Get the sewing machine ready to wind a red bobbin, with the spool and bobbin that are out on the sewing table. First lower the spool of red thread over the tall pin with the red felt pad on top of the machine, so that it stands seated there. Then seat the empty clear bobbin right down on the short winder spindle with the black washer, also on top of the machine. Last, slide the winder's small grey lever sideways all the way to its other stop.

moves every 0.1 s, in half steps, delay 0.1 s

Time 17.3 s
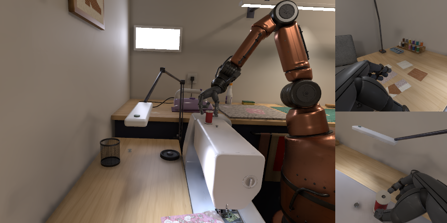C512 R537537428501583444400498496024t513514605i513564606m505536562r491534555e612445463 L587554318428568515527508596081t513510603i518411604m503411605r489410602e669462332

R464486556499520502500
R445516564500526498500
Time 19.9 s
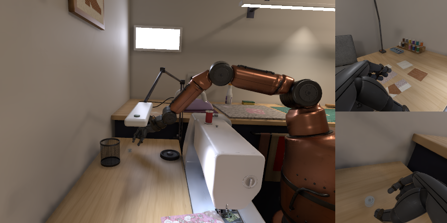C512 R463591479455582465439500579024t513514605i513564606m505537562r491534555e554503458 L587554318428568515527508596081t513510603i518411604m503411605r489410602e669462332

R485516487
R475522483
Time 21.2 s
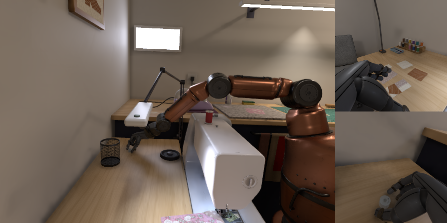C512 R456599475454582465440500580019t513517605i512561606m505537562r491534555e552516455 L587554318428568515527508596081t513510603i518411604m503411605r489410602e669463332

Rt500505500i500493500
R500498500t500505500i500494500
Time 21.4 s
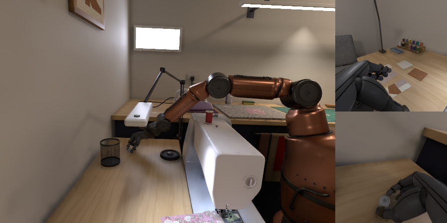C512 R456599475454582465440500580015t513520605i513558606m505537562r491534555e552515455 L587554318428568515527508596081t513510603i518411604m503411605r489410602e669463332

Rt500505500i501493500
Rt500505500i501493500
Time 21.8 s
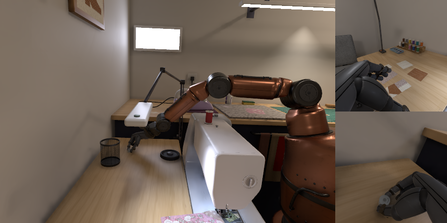C512 R456599475454582465440500580009t513523605i513552607m505537562r491534555e552515455 L587554318428568515527508596081t513510603i518411604m503411605r489410602e669462332

R506478501494500508500t501517494i502484493m500500497
R512456499486500511500t502518494i503484493r500500497
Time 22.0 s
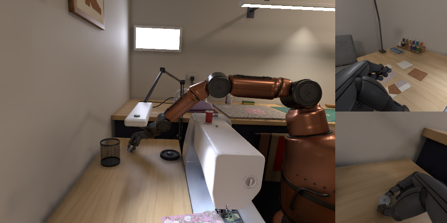C512 R457598475453581465440500580008t513523605i513551606m505537561r491534554e552515455 L587554318428568515527508596081t513510603i518411604m503411605r489410602e669462332

R523430494483500516500t502519494i503483494m500500497
R533410490484502518500r500500498
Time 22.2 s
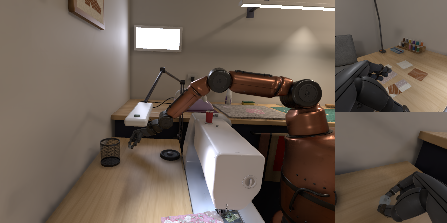C512 R458592475449576460440501580007t513524604i514551605m505537559r492534553e553510457 L587554318428568515527508596081t513510603i518411604m503411605r489410602e669462332

R542402486486506518500m500500497r500500498
R546406487487510515500t502518494i503482493r500500498
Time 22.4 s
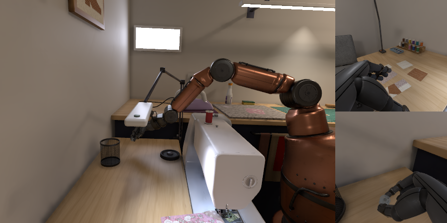C512 R462582473443570457441501581007t513524605i513551606m505537558r492534552e556499459 L587554318428568515527508596081t513510603i518411604m503411605r489410602e669462332

R552410486489514515500
R556414483493516514500m500500498r500501498e540414470
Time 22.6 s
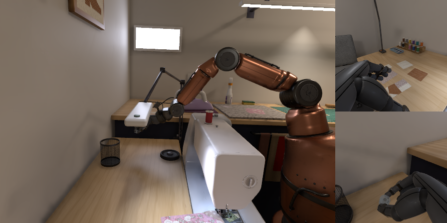C512 R467571472437564456445502583007t513524604i514551606m505537556r492534550e559489458 L587554318428568515527508596081t513510603i518411604m503411605r489410602e669462332

R561416479493518514500e547418464
R567420478495522514500e552422469
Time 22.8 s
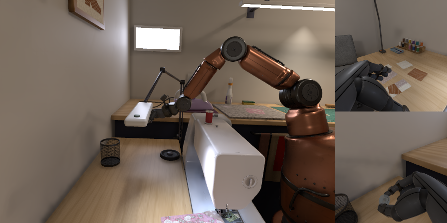C512 R473562470430559459450501587007t513525604i516551606m505537555r491534549e564479455 L587554318428568515527508596081t513510603i518411604m503411605r489410602e669462332

R575430478495526512500t503517494m500501498r500501498e555428471
R580438475496530509500e557434472
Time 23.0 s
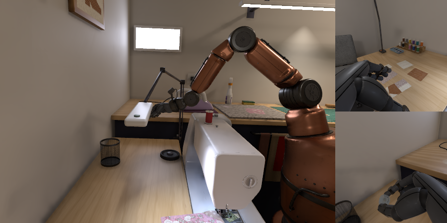C512 R480553467424555465458500591007t512525604i516551606m505537555r491535549e569470451 L587554318428568515527508596081t513510603i518411604m503411605r489410602e669463332

R586450472497534507500
R588460473499536504500
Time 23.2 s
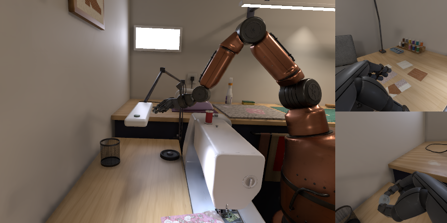C512 R489546465418551473469500595007t513525604i516551606m505538553r491535547e576463448 L587554318428568515527508596081t513510603i518411604m503411605r489410602e669462332

R591472475498536500500
R591482475499536496500
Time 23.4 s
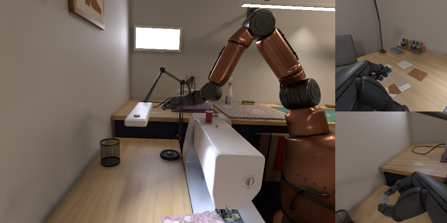C512 R499542462415550484482501598007t513525604i516551606m505538553r491535547e582457446 L587554318428568515527508596081t513510603i518411604m503411605r489410602e669463332

R593488474500536490500t504517495r500501500
R593492474499534488500
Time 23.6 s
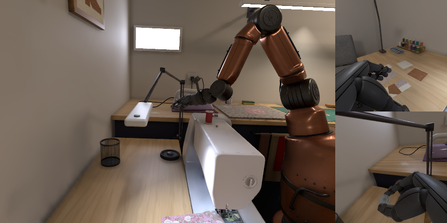C512 R509541460415552496496501600007t513525604i516551606m505538553r491536547e587454446 L587554318428568515527508596081t513510603i518411604m503411605r489410602e669463332

R593494474498534484500
R591494475497532480500
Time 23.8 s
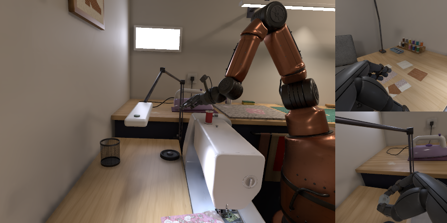C512 R520540457417556506509502600008t514524604i516551606m505538553r491536547e591451446 L587554318428568515527508596081t513510603i518411604m503411605r489410602e669463332

R589492477496528476500
R588490479496526474500
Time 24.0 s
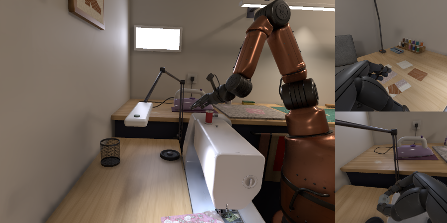C512 R530539455423562515520502598008t515524605i516551606m505538553r491536547e594449446 L587554318428568515527508596081t513510603i518411604m503411605r489410602e669463332

R586490482494524473500
R582490483491520471500
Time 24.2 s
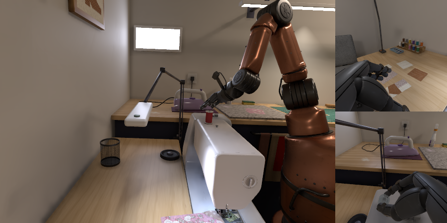C512 R543538453434572521532501595008t515524605i516551606m505538553r491536547e599447450 L587554318428568515527508596081t513510603i518411604m503411605r489410602e669463332

R571492485492516475500
R553494488495512481500
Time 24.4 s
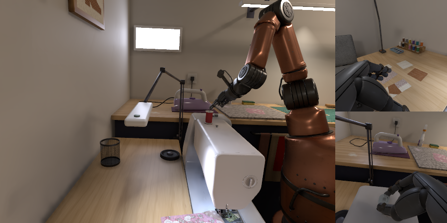C512 R550538452441577522536501593008t515524605i516551606m505538553r491536547e601446452 L587554318428568515527508596081t513510603i518411604m503411605r489410602e669463332

R527496492497506488500
hold
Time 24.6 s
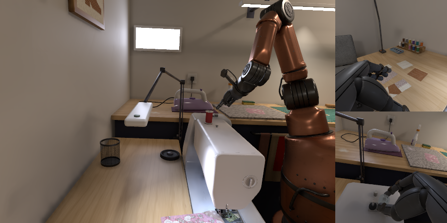C512 R555537450447582523540500592008t515524605i516551606m505538553r491536547e603446455 L587554318428568515527508596081t513510603i518411604m503411605r489410602e669463332

hold
hold
hold
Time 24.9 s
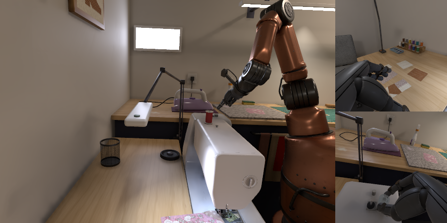C512 R555537450447582523540500592008t515524605i516551606m505538553r491536547e603446455 L587554318428568515527508596081t513510603i518411604m503411605r489410602e669463332

Rt503518494
R495502503
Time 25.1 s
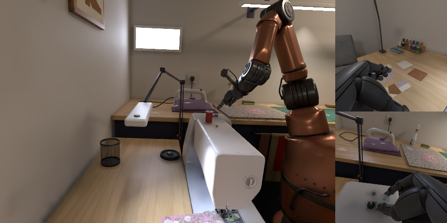C512 R555537450447582523540500592008t515524605i516551606m505538553r491536547e603446455 L587554318428568515527508596081t513510603i518411604m503411605r489410602e669463332

R487504505
R480508509
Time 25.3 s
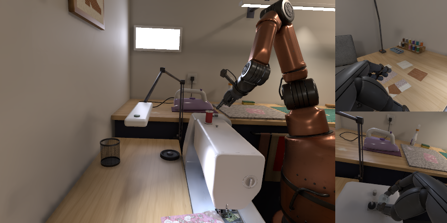C512 R554538451447582523540500592008t516524605i516551606m505538553r491536547e603446454 L587554318428568515527508596081t513510603i518411604m503411605r489410602e669463332

R476510510
R478512509
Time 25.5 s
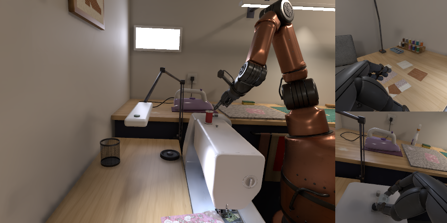C512 R552539452447582523540500592008t516524605i516551606m505538553r491536547e602446454 L587554318428568515527508596081t513510603i518411604m503411605r489410602e669463332

R487514505
R495516503
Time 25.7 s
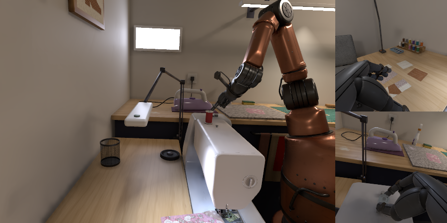C512 R549540453447582523540500592008t516524605i516551606m505538553r491536547e600447452 L587554318428568515527508596081t513510603i518411604m503411605r489410602e669463332

R500514500
R502514500
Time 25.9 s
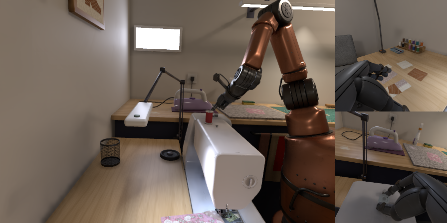C512 R549542453447582523540500592008t516524605i516551606m505538553r491536547e599447451 L587554318428568515527508596081t513510603i518411604m503411605r489410602e669463332

R500514500
R500512500
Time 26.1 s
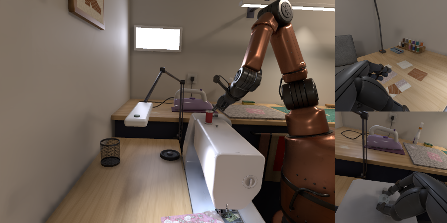C512 R549544453447582523540500592008t516524605i515551606m505538553r491536547e598448449 L587554318428568515527508596081t513510603i518411604m503411605r489410602e669463332

R500510500
R500508500
